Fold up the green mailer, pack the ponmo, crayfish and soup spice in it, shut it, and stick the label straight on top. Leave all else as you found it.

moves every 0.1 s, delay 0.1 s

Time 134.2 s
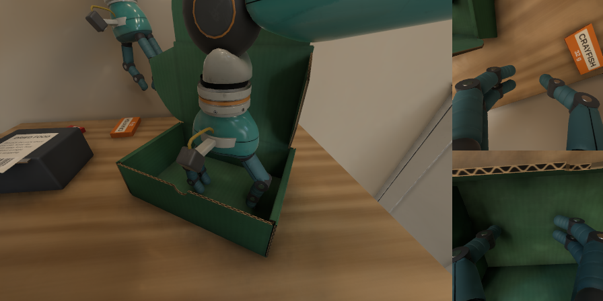C535 R498555300500600502409499542073t500454645i512543646m488544646e569482277 L456526358515598489411518542032t500525645i512476646m488476647e412470300 E512535

L526497488496501502500
Ri500502502 L517498492
Rt500502500
hold
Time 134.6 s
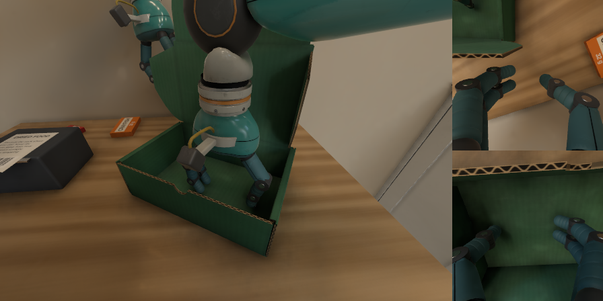C535 R498555300499600502409499542073t500454645i512544646m488544646e569482277 L465525354512598485411517542032t500525645i512476646m488476647e416470301 E512535

Rt500503501i500502502m500501501
hold
Ri500503502m500501501
Rm500501501 L500500502
L499500503
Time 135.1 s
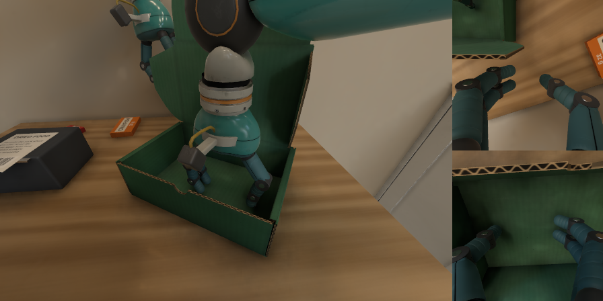C535 R498555300499600502409498542073t500454646i512544647m488544647e569482277 L465525354512598485411518542032t500525645i512476646m488476647e416470301 E512535

hold
hold
hold
L489501491501499495500
Rt500503500i500504501 L480502480502498491500
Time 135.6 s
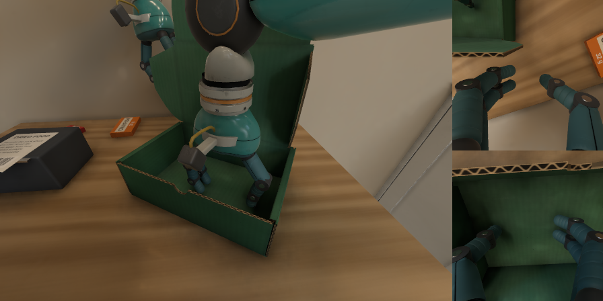C535 R498555300499600502409498542073t500454646i512544647m488544647e569482277 L465525354512598485411518542032t500525645i512476646m488476647e417470302 E512535

R501512499m500501500 L479502474501498489500
L486502472499499488500
L496503471496500488500
L505503470494500488500i500500501
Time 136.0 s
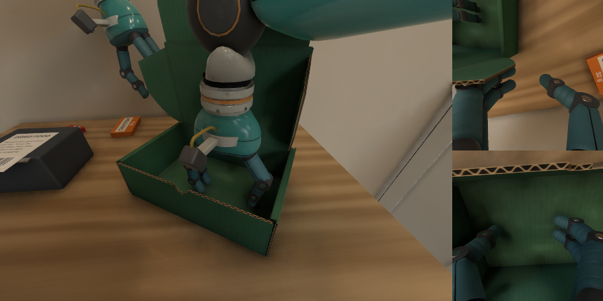C535 R499555300499600502409498542073t500455645i512544647m488544647e569482277 L458526342529595487414532540032t500525645i512477646m488476647e394474291 E512535

L513503472495500489500i500497501e483505487
L517502476498499491500i500493502
L517501481505497493500i500489502
L516501486511494494500i500486502
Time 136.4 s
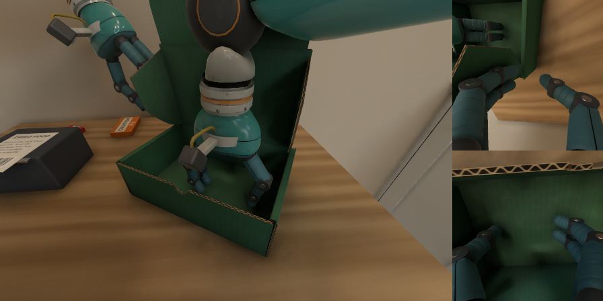C535 R499555300499600502409498542073t500454645i512544646m488544647e569482277 L462527332542589483419545537030t500525645i512479646m488476647e388476286 E512535

L517501489514494496500i500488500m500492501
L517500493515494500500i500500499m500487502
L517499496516494503500i500507499m500484502
L517498499516495504500i500509499m500483502
